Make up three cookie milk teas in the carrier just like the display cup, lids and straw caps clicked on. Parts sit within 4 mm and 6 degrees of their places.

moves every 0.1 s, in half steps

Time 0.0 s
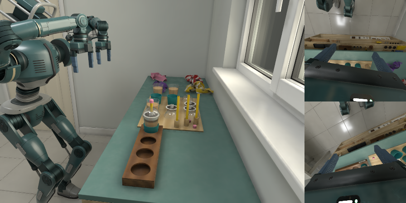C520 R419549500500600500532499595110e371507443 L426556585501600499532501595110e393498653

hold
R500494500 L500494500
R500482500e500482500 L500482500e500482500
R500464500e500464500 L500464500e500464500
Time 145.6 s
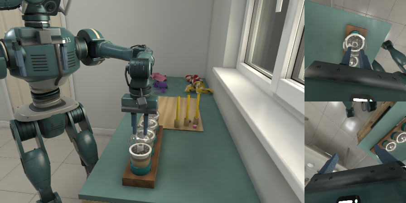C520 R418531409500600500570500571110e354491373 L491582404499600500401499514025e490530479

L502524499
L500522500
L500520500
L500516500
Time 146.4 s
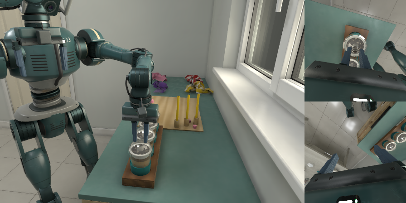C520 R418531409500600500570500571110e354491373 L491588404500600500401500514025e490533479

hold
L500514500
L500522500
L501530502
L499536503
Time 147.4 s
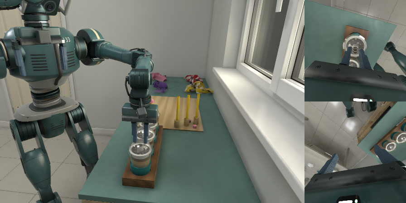C520 R418531410501600500570500571110e354491373 L491589404500600499401501514025e489534479

L500504500
L500500500
L498498501503500501517
hold
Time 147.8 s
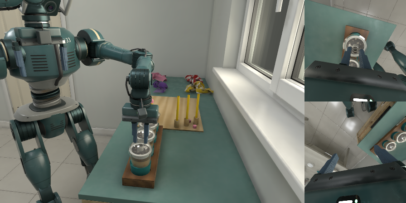C520 R418531409500600500570500571110e354491373 L491589404500600500401500514027e489534479

L500498500500500500500
hold
hold
hold
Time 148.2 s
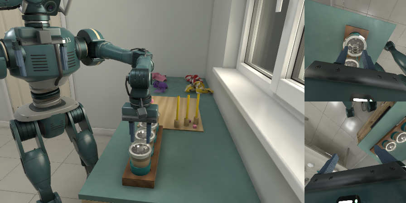C520 R418531409500600500570500571110e354491373 L491589404500600500401500514042e489533479

L500486500
L503470505
L517460525
L533458548500500500490
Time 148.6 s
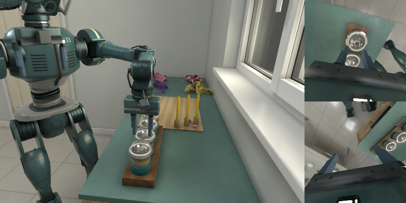C520 R418531409500600500570500571110e354491373 L493582407500600500401500514040e491531481

L550472568
L558486582
L562494587
L563496588
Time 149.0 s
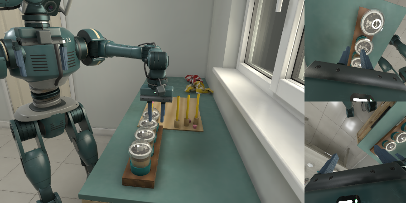C520 R418531409500600500570500571110e354491373 L506578425500600500401500514032e500529498

L564494590
L563494588
L564494587
L564494587
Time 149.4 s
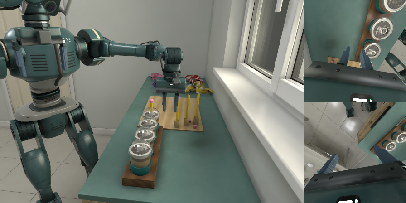C520 R418531409500600500570500571110e354491373 L521577445500600500401500514032e504529516

L563494588
L563496588
L564496590
L564494590
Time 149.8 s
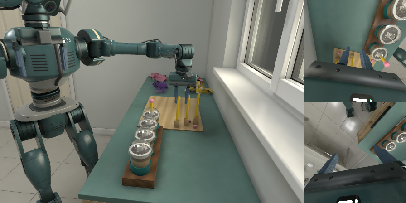C520 R418531409500600500570500571110e354491373 L535576465500600500401500514032e504528531

L563494588
L563494586
L564494587
L564494587500500500500
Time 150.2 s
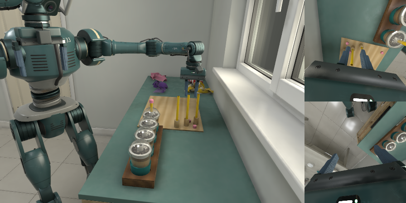C520 R418531409500600500570500571110e354491373 L549575484500600500401500514032e502527542

L560494585e495488526
L557494580
L548496564
L539496553
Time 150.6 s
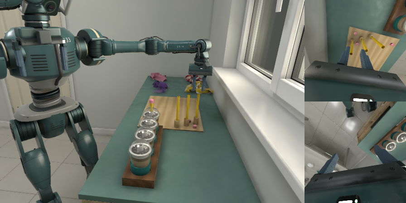C520 R418531409500600500570500571110e354491373 L561574501499600500401499514032e501526546

L526496536
L516498523
L509500511
hold
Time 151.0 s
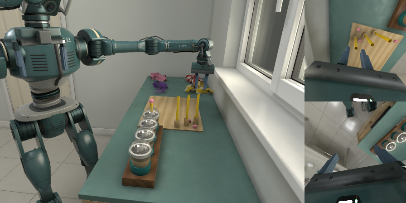C520 R418531409500600500570500571110e354491373 L564573505500600500401500514032e501525546

hold
hold
L498510504
L494520506
L495534508
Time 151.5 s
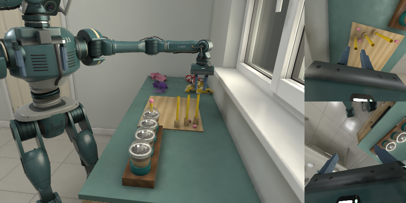C520 R418531409500600500570500571110e354491373 L563575506500600500401500514032e501526547

L497542507
L498542504
L498534501
L500524500
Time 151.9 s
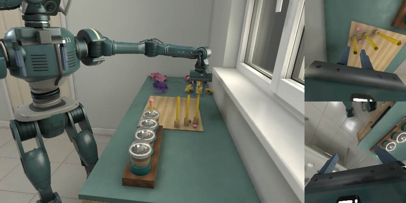C520 R418531409500600500570500571110e354491373 L563584507500600500401500514032e500529548

L500516500
L499508498
hold
L500500500
L500500500500500500468
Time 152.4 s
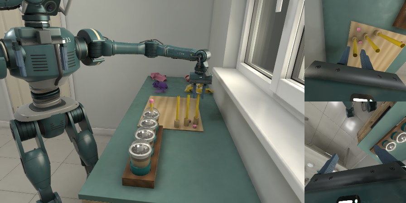C520 R418531409500600500570500571110e354491373 L563586506500600500401500514032e500530548

hold
hold
hold
hold
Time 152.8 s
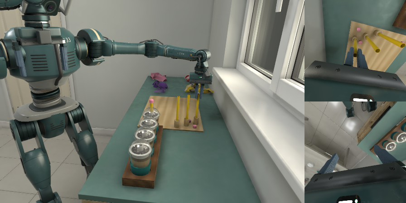C520 R418531409500600500570500571110e354491373 L563586506500600500401500514011e500530548

hold
hold
hold
L500486500
L500470500
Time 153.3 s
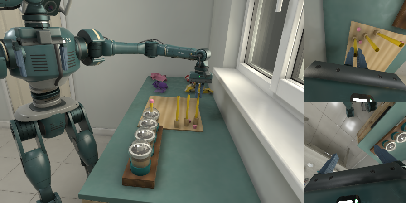C520 R418531409500600500570500571110e354491373 L563584506500600500401500514010e500529548

L500446500
L499426498
L494412494
L488402488
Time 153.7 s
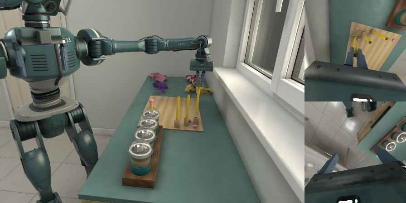C520 R418531409500600500570500571110e354491373 L562567506500600500401500514010e500525548

L482398485
L478402483
L475402478
L470410474
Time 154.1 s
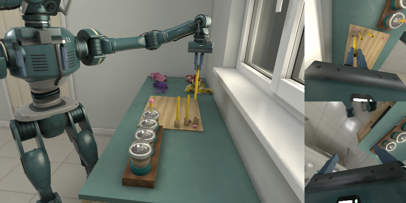C520 R418531409500600500570500571110e354491373 L557545501500600500401500514010e501518545

L453436461e497468495
L434466444e494470506
L424490436e493482509
L423506434
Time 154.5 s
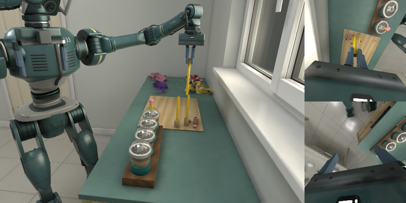C520 R418531409500600500570500571110e354491373 L542538489501600500401501514010e500512545

L419510432
L419510432
L419510432e504488479
L419512432e503484475
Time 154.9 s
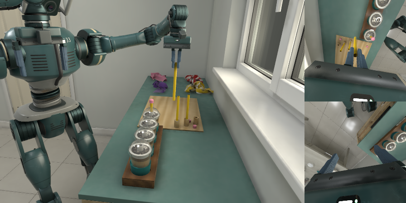C520 R418531409500600500570500571110e354491373 L524540474500600500401500514010e501512542

L419510432e504484467
L422510433
L427508437
L430508442
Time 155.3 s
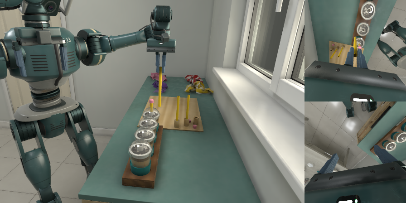C520 R418531409500600500570500571110e354491373 L507542460500600500401500514010e502509533

L441508452
L453508461
L469504472
L481502484
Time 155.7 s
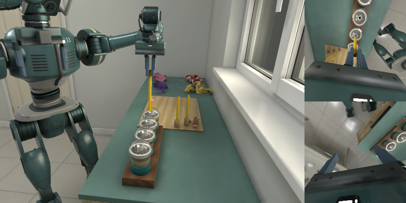C520 R418531409500600500570500571110e354491373 L498543452500600500401500514010e502508525

L490502492
hold
hold
hold
L501508502
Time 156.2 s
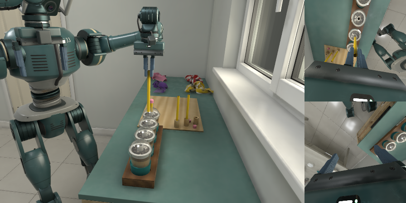C520 R418531409500600500570500571110e354491373 L497544452500600500401500514010e502508524

L502518503
L501526502
L500526500
L500520500
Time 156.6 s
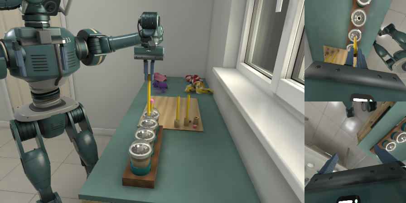C520 R418531409500600500570500571110e354491373 L498549452500600500401500514010e503510525

L500514500
hold
hold
hold
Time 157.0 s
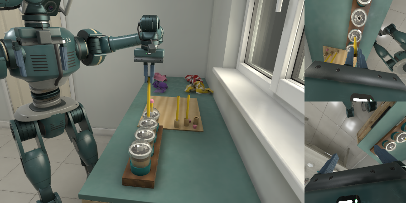C520 R418531409500600500570500571110e354491373 L498550452500600500401500514010e503511526

L500512500
L501530502
L501552502
L500568500e503522510
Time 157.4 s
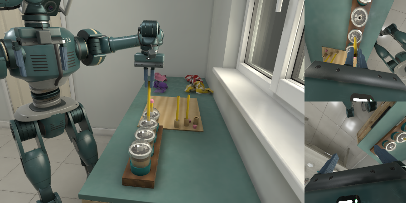C520 R418531409500600500570500571110e354491373 L498557452500600500401500514010e503514526

L500576500e503524505
L500574500e502522503
L500566500e502524503
L501556502
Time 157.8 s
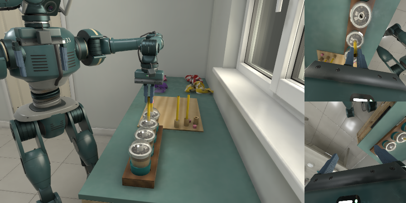C520 R418531409500600500570500571110e354491373 L498573452500600500401500514010e504519527

L498546501
L500536500
L500524500
L500516500
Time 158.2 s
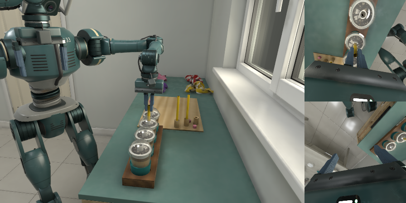C520 R418531409500600500570500571110e354491373 L498581452500600500401500514010e504522527

L500508500
hold
hold
L499506498
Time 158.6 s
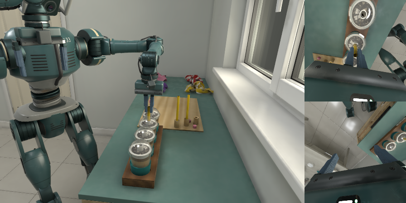C520 R418531409500600500570500571110e354491373 L498582452500600500401500514010e504523527

L499512498
L499512498
L499510498500500500517
hold
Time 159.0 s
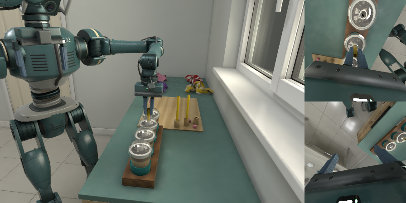C520 R418531409500600500570500571110e354491373 L498585452500600500401500514017e504524527

L500504500
hold
hold
hold
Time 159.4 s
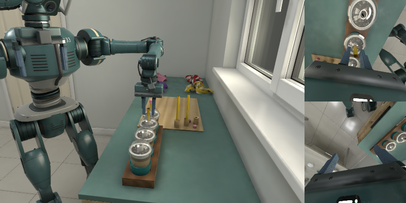C520 R418531409500600500570500571110e354491373 L498585452500600500401500514027e504524527

L500486500
L501468502
L511450510
L524440525
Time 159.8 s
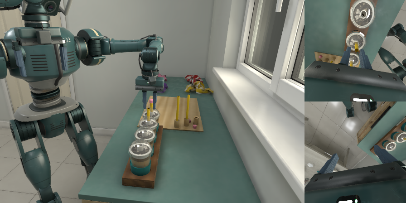C520 R418531409500600500570500571110e354491373 L499577453500600500401500514027e504522528

L547458547
L568484566500500500504
L576498576
L576500576e485500565
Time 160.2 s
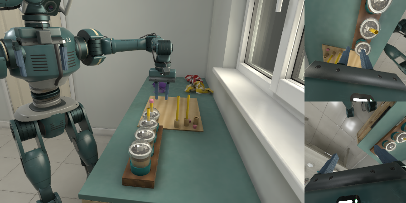C520 R418531409500600500570500571110e354491373 L514573468500600499401500514031e502521541

L578500575e485498556
L578500575
L576500576
L576500576
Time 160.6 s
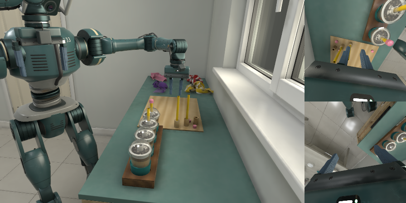C520 R418531409500600500570500571110e353491373 L531573485499600500401500514031e499522552

L573500571
L571500567
L557500557
L546500545
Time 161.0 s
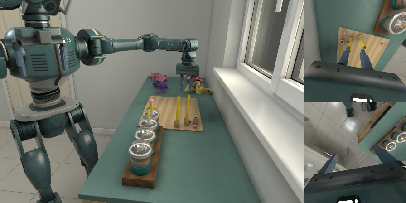C520 R418531409500600500570500571110e354490373 L544573497500600500401500514031e497522556

L533500532
L519500519
L508500509
hold
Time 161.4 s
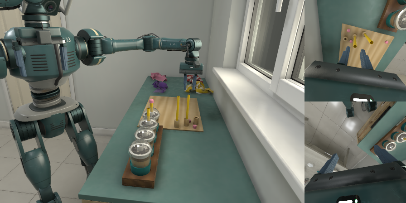C520 R418531409500600500570500571110e354490373 L549573502500600500401500514031e497523557

hold
hold
L502510499
L503522498
L503534498
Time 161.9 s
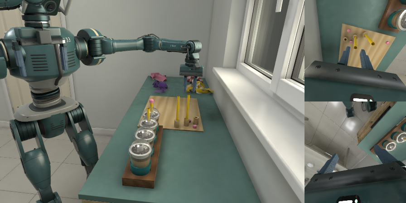C520 R418531409500600500570500571110e354490373 L549576502500600500401500514031e497523556

L501544497
L500542500
L500534500
L500524500
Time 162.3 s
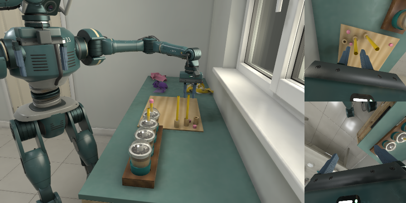C520 R418531409500600500570500571110e354490373 L549585502500600500401500514031e497525556

L500516500
L500508500
hold
hold
L500500500500498500468
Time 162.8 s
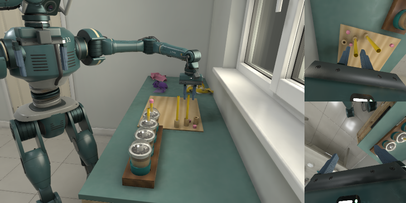C520 R418531409500600500570500571110e354490373 L549586502500600500401500514031e497526556

hold
hold
hold
hold
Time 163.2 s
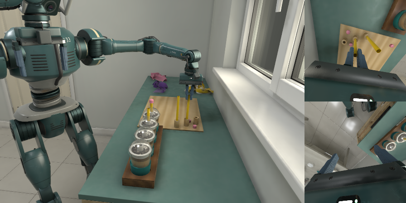C520 R418531409500600500570500571110e354490373 L549586502500600500401500513011e497526556

hold
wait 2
L500486500
Re500500500 L500470500e499486503
L499448498
